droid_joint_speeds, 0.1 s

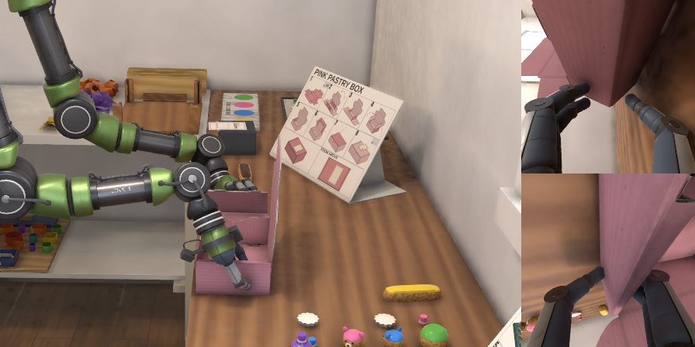R joints -9 3 93 -31 -74 -71, 587 -168 895, 46 25 -85, -11 97 23, 4, tips 0 -12 144, 12 10 145, -12 9 145. L joints 13 9 68 51 -67 -92, 602 122 925, 48 -87 -1, 4 3 -100, 47, tips 0 32 146, 12 -33 147, -12 -32 147. Torso joints 737. Base. Camera 555 -1640 1690, 4 93 -36, 100 -3 3

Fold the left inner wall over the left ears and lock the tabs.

[0.00, 0.00, 0.00, 0.00, 0.00, 0.00, 1.00, 0.000, 0.000, 0.000, 0.000, 0.000, 0.000, 0.000, 0.000, 0.000, -0.20, -0.04, 0.40, -0.56, -0.11, 0.26, 0.59, 0.000, 0.000, 0.000, 0.000, 0.000, 0.000, 0.000, 0.000, 0.000, 0.000, 0.000, 0.000, 0.00]
